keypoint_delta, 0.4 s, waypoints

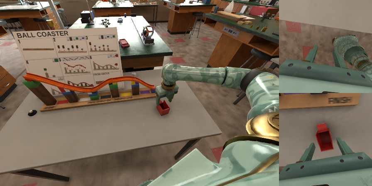R 146 489 396, 2 100 0, 94 -1 34, 72. L -444 370 28, 0 100 1, 100 0 7, 50. Base. Head -29 46. Camera 1331, 0 72 69, 100 0 0

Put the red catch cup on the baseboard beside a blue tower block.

R500520499497500500497501500 B500500500
